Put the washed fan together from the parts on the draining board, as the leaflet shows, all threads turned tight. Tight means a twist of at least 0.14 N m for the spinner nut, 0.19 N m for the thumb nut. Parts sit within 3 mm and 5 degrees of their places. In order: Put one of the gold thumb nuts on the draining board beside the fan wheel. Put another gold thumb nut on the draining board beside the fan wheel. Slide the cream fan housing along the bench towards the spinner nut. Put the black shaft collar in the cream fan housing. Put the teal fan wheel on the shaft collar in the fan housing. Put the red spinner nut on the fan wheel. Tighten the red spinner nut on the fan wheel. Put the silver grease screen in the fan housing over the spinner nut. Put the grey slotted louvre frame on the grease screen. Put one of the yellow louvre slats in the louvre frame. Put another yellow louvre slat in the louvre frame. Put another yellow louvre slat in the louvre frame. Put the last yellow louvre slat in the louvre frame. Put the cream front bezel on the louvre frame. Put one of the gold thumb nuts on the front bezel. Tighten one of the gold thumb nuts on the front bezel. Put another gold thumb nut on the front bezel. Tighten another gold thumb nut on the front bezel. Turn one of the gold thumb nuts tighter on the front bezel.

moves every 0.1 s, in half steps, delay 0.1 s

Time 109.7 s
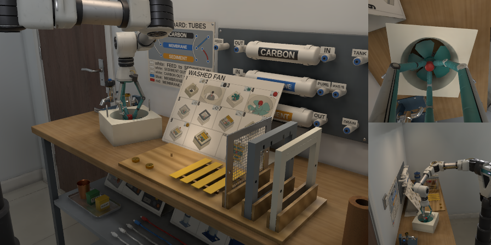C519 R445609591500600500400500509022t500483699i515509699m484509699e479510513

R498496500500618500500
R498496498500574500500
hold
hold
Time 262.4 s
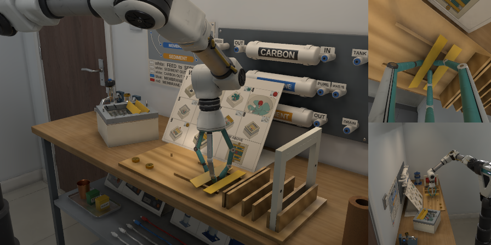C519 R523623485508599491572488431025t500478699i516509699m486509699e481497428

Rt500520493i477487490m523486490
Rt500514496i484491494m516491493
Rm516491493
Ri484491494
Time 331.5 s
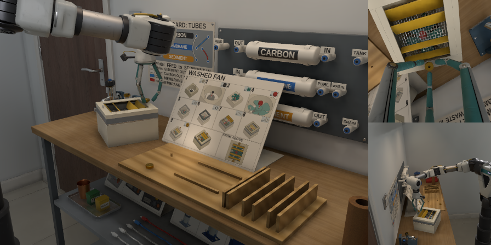C519 R462593598500600500534500594033t500478700i520511700m479512700e478523510

Rt500506500i495497500m505497500
Rt500501500i495497500m505497500
Ri495497499m505497499
Rt500505498i496498498
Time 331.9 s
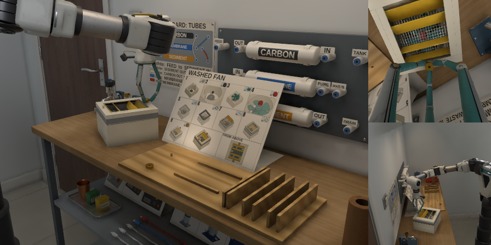C519 R462593598500600500534500594022t500481700i514508700m485508700e478523510

R498498498t500510497i492496497m508496497
Rt500514496i487493495m513493495
R498498498500508500500t500514496i485492494m514492494
R498496500500546500500i485491494
R498496500500590500500
R498496500500624500500m513491495
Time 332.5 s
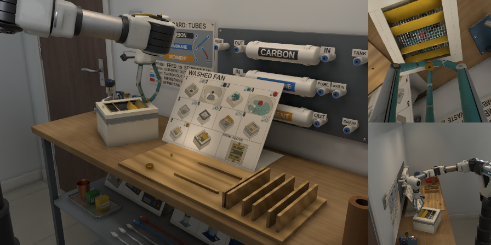C519 R462594598500600500541500591019t500483699i514507699m486509699e478523510

R498496500500638498500
R498496500500642498500i484494494m512490495
R498496500500642500500
R498496500500644500500
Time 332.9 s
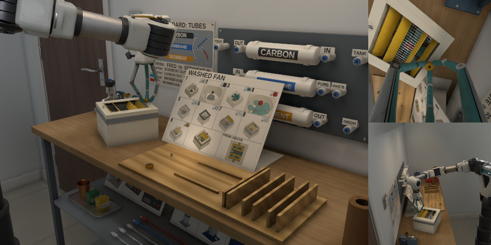C519 R462594598500600500592500539019t500483700i514507699m487509699e478524510

R498496498500644500500t500511497i487495496m511491496e496518498
R496496498500644498500t500510497i489496496m510492496
R496496498500644498500t500511497i487494496m511491496
R496496498500644500500i486493495m513490495
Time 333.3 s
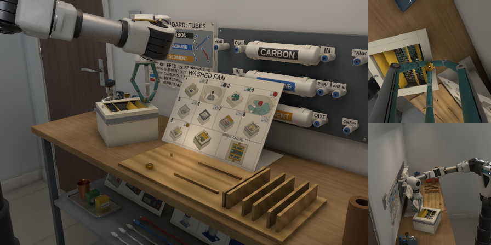C519 R462594598500600500591500459020t500483700i514508699m486509700e477527511

R496496498500644500500t500512496i485493494m514489494
R496496500500644500500
R496496500500644498500
R496496500500644498500
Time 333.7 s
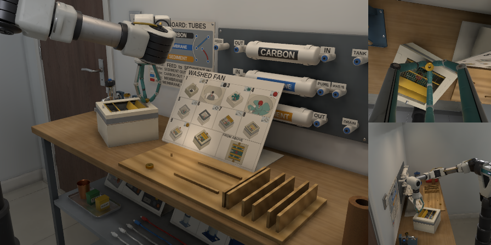C519 R462594598500600500540500408019t500484699i514508699m486509700e476529510

R496496500500644498500e492522499
R496496500500642500500
R496496500502642500500
R496496500500644500500
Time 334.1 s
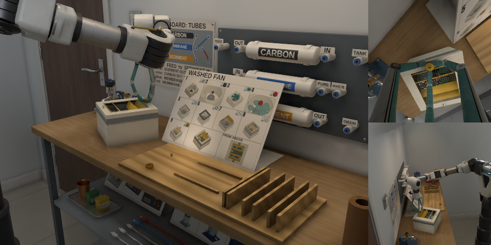C519 R462594598500600500450500413019t500484699i514508699m486509700e475532511

R496496500500644498500
R496496500500644500500
R496496500500644500500
R496496500500644500500
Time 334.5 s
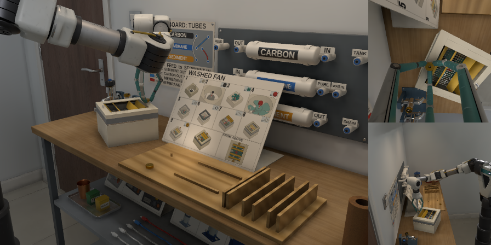C519 R462594598500600500402500479019t500484699i514508699m486509699e474535511

R498496502500644500500
R498496502500644498500i483494494e485526505
R498496500500636498500
R498496500500598498500
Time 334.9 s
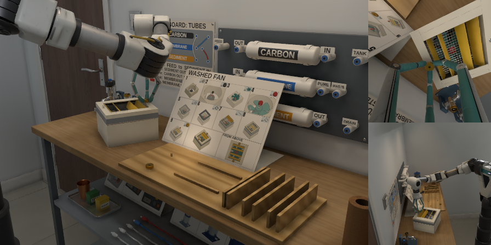C519 R462594598500600500418500558019t500484699i514508699m486509699e472539511

hold
R498496500500520500500
hold
hold
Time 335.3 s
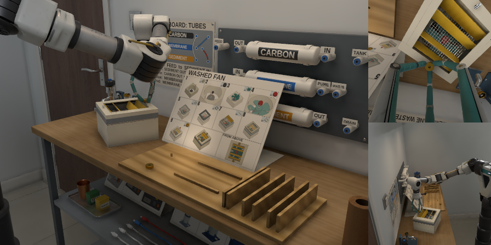C519 R462594598500600500450500586019t500484699i514508699m486509699e471541512

hold
Rt500506499i492497498m506494498
Rt500501500i500500501m500500501
Rt500499500i501501500m499500500
R498496500t500499499i501501499m499501499
Rt500498499i501501499m498501499
Rt500498500i502501500m497501500
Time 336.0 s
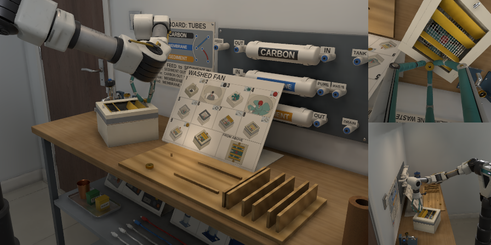C519 R462594598500600500450500587024t500481699i516509699m485510699e471541512

Rt500493500i506504500m493503500
hold
Rt500496500m496502500
hold
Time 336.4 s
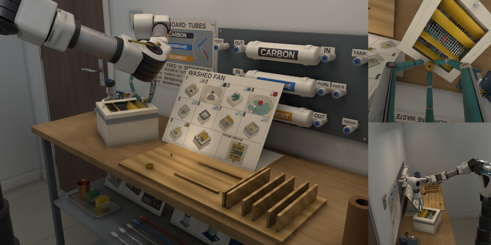C519 R462593598500600500450500587038t500474699i522513699m478512699e471541512

R496498498500496500500
R496498498500492500500
R498498498500464500500
R498498500500424500500
R498498500500388500500
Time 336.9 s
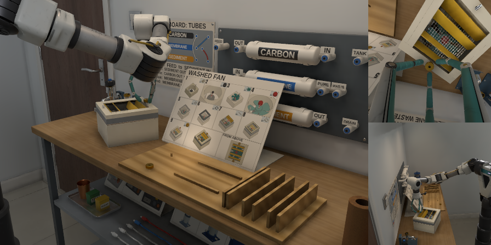C519 R462594598500600500445500583039t500474699i523513699m478513699e471541512

R496498498500368500500
R496498498500360500500
R496496500500358500500
R498498500500358500500
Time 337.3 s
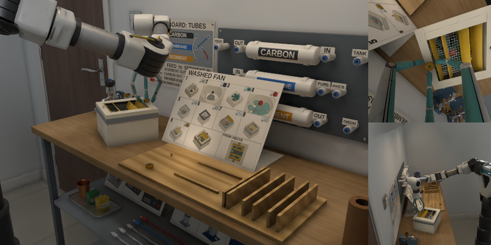C519 R462594598500600500404500529039t500474699i523513699m478513699e473537511

R498496500500358500500
R498498498500358500500
R496496498500358500500
R496498498500358500500
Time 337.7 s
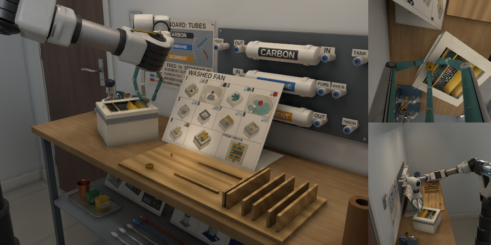C519 R462594598500600499409500458039t500474699i523513699m478513699e475534511

R496498498500358500500
R498496500500358500500
R498496500500358500500
R498496500500358500500e504490498
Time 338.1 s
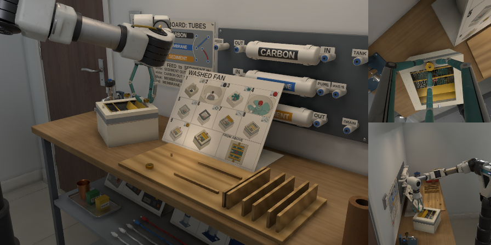C519 R462594598501600500479500402039t500474699i523513699m478513699e476530511

R496498500500358500500
R496498498500358500500
R496498498500358500500
R496496498500358500500
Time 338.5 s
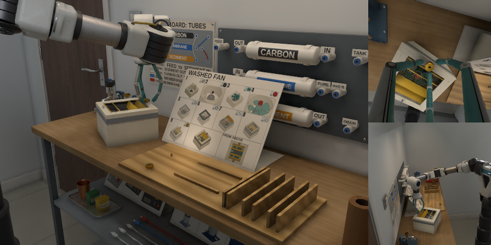C519 R462594598501600500549500413039t500474699i523513699m478513699e477528511

R498496498500358500500
R498496500500358500500
R498498500500358500500
R496498500500358500500
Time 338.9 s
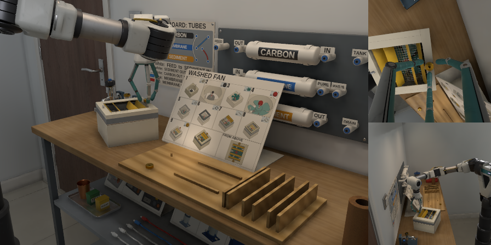C519 R462594598501600500599500487039t500474699i523513699m478513699e477526510

R496498498498358500500
R496498498498358500500
R498496498500358500500
R498496500500382500500
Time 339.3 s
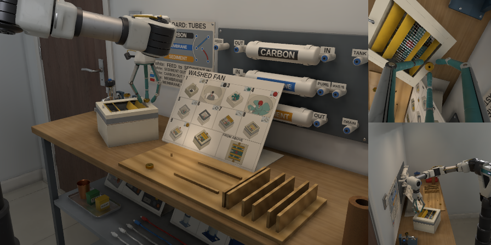C519 R462594598500600500577500564039t500474699i523513699m478513699e478524510

R498496498500426500500
R496498500
hold
hold
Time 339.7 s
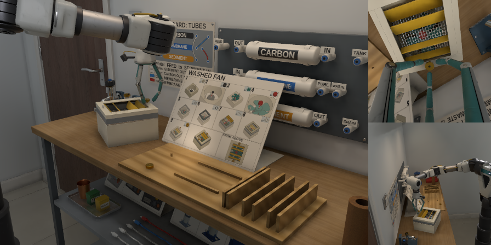C519 R462594598500600500535500594039t500474699i523513699m478513699e478522510

hold
Rt500502500i498499500m502499500
Rt500505500i496498500m504498500
Ri496498500
Rt500505500i496498500m504498500
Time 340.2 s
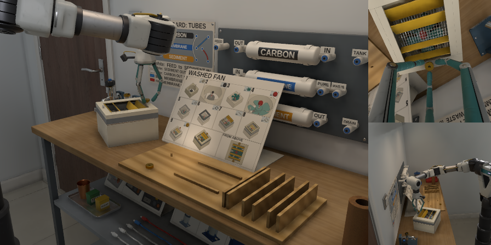C519 R462594598500600500534500594032t500478699i520512699m481511699e478522510

Rt500505500i496498500m504498500
Ri496498500m504498500
Rt500499500i496497500m504498500
Rt500499500i496497500m504498500
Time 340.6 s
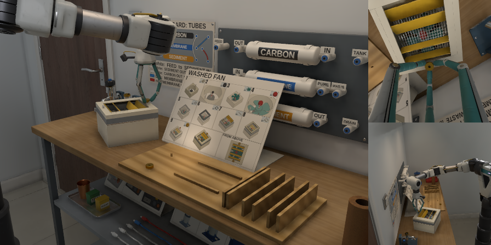C519 R462594598500600500534500594023t500481700i515509700m485509700e478523510

Rt500502500i499499500m501499500
Rt500507499i494497498m506497498
Rt500511497i488494496m511494496
Ri487492495m512493495
R498498498500508500500t500508497i490493496m510494496
R498496498500546500500i491494496
R498496498500590500500t500507498m509495497
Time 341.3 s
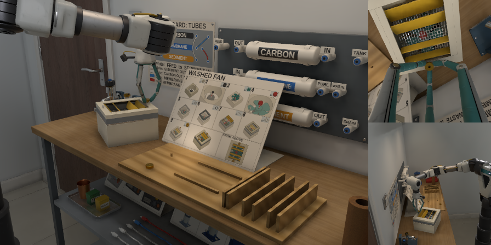C519 R462594598500600500535500594020t500483699i514508700m487508699e478523510

R496496500500622500500i489495496m508494497
R496496500500638500500
R496496500500642500500e496516500
R496496500500644498500
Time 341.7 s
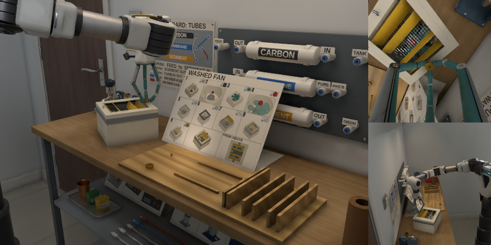C519 R462594598500600500582500557020t500483699i515508699m487509699e478524510

R496496500500644498500i489495496m508493496
R496496500500644500500
R496496500502644500500t500508497i489495496m510492496
R496496500502644500500t500507498i490495497m509493497
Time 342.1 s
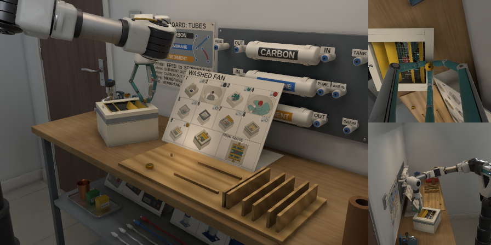C519 R462594598500600500598500478020t500483699i514509699m487509699e477526511

R496496500500644498500t500508497i489494496m510492496
R496496500500644500500t500509497i487493495m512491495
R498496500500644500500i486492495m513490495e492522503
R498496500500642500500
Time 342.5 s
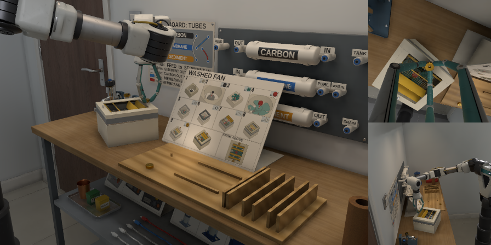C519 R462594598500600500549500413020t500484699i514509699m486509699e477528510

R496496500500642500500
R496496500500644498500
R496496500500644498500
R498496500500644498500
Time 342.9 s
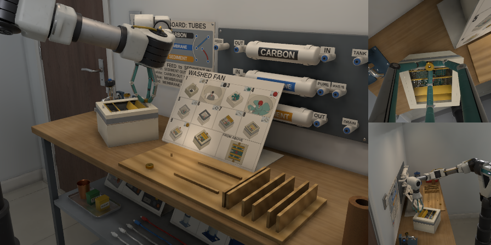C519 R462594598500600500469500405020t500484699i514509699m487509699e475532510

R498496500500644500500
R498496500500644500500
R498496500500644500500
R498496500500644500500
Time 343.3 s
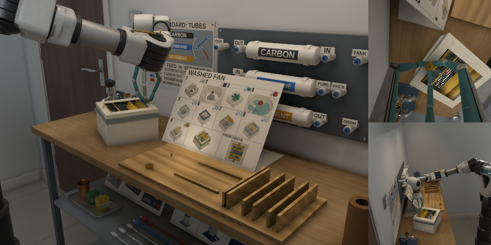C519 R462594598500600500409500459020t500484699i514509699m487509699e474534511

R498496500500644498500i485493495
R498496500500644498500
R498496500500644500500e488524503
R498496498500636500500
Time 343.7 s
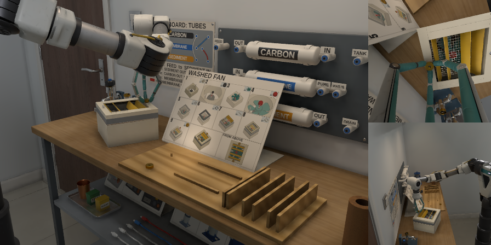C519 R462594598500600500408500540020t500483699i515509699m488509699e473538511

R498496498500598500500
Rt500506499i489496497m507492497
hold
Rt500507498
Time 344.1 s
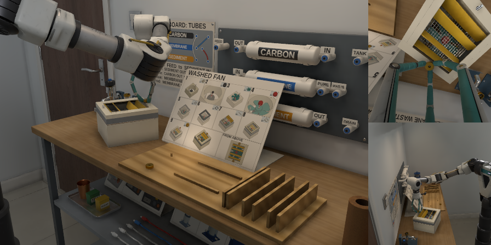C519 R462594598500600500448500586020t500483699i514509699m488509699e471541511

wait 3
Rt500505498i492496497m506494497
Rt500502499i497499499m502498499
Rt500499500i501500500m499500500
Rt500499500i501501500m499501500
Rt500498500i501501500m498501500
Rt500497500i502501500m498501500
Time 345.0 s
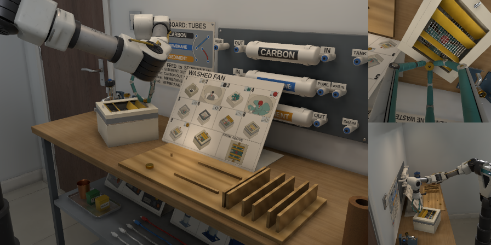C519 R462594598500600500450500586024t500481699i516510700m486510699e471541511

Rt500494500i505502500m494503500
Ri506503500m493503500
Rt500496500i505502500
hold
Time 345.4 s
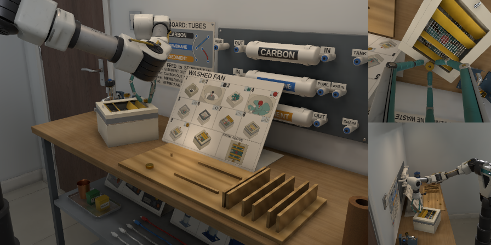C519 R462594598500600500450500587036t500475699i521513700m479513699e471541511

Rm499500500
R496498500500496500500
R496498500500482500500
R496498500500444500500
R498498498500404500500
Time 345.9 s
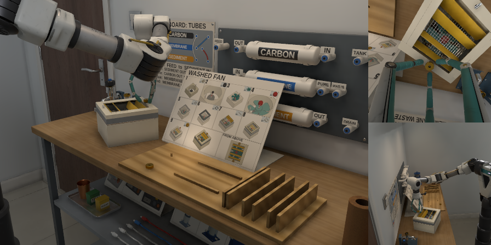C519 R462594598500600500447500585039t500474699i523513700m478513699e471541511

R498498498500376500500
R498498498500364500500
R496496500500360500500
R496496500500358500500
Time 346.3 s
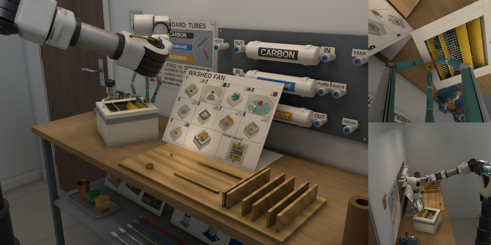C519 R462594598500600500408500538039t500474699i523513700m478513699e473537511

R498496500500358500500
R498498498500358500500
R498498498500358500500
R496496500500358500500e504492496
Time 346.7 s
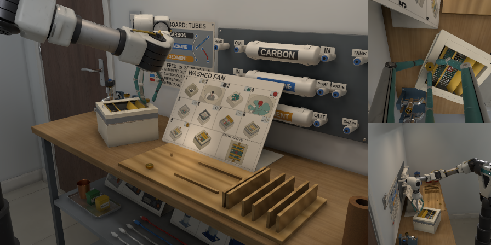C519 R462594598500600499409500458039t500474699i523513700m478513699e475534511

R496496498500358500500
R496496500500358500500
R498496500500358500500
R498496500500358500500
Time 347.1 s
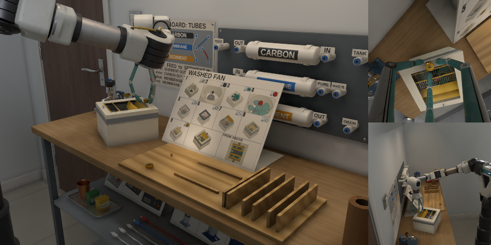C519 R462594598500600500469500405039t500474699i523513700m478513699e475532511

R498498498500358500500
R496498498500358500500
R496498498500358500500
R496498498500358500500
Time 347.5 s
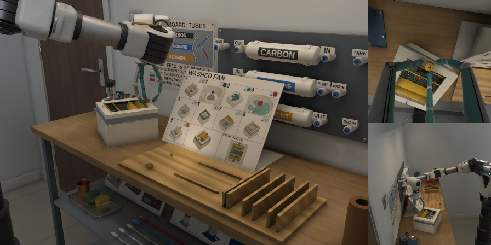C519 R462594598501600500549500413039t500474699i523513700m478513699e476529511

R496496500500358502500
R498496500500358500500
R498498500500358500500
R498498498500358500500
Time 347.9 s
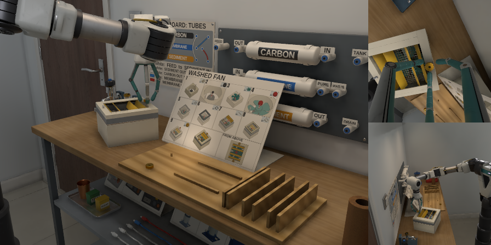C519 R462594598500600500597500476039t500474699i523513700m478513699e477526510

R496496498500358500500
R496496498500358500500
R496498500500358500500
R498498500498364500500
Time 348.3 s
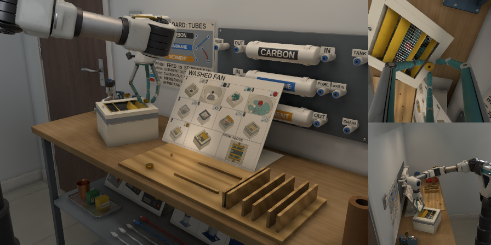C519 R462594598500600500583500555039t500474699i523513700m478513699e478524510

R498498500500404500500
R496498500500448500500
hold
R496496498
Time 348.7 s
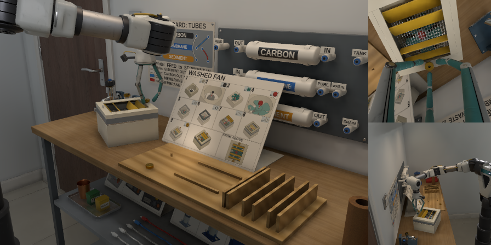C519 R462594598500600500537500593039t500474699i523513700m478513699e478523510

hold
hold
Rt500504500i495497499m504497500
hold
Rt500504500i496497500m504497500
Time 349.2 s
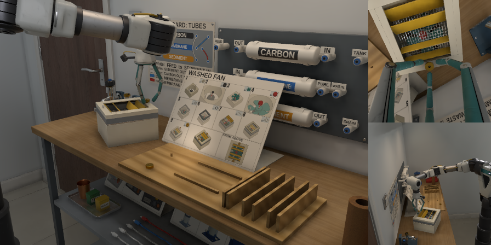C519 R462594598500600500535500594037t500475699i522513700m479513699e478523510

Rt500504500i497498500m504498500
Rt500504500i497498500m504498500
Rt500504500i496498500m504498500
Rt500504500i496498500m504498500
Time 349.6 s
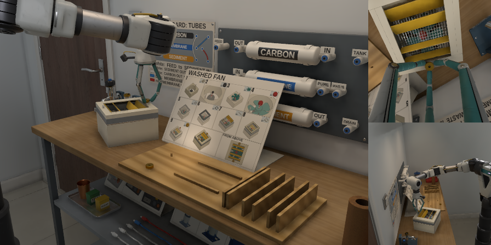C519 R462594598500600500535500594025t500481699i516509699m484509699e478523510

Rt500499500i499500500m501500500
Rt500503499i495497498m506496498
Rt500508498i490494496m511493496
Rt500511496i486492494m514492494
Rt500510497i487492495
R496496500500524500500
R496496500500568500500
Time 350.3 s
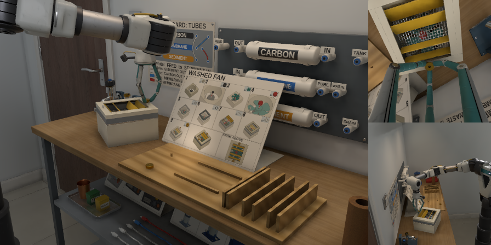C519 R462594598500600500535500594019t500483699i514509699m487508699e478523510

R496496500500608500500
R496496500500632500500
R496496500500640500500
R496496500500644500500i487494495m512491495
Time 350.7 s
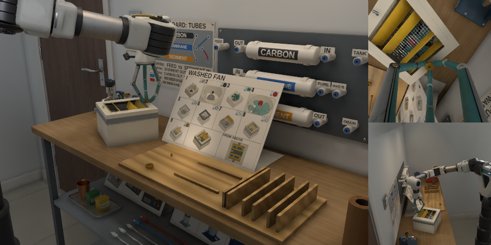C519 R462594598500600500582500557020t500483699i514508699m487509699e478524510

R496496500500644498500e496516498
R496496500500644498500
R496496500500644500500
R498496500500644500500
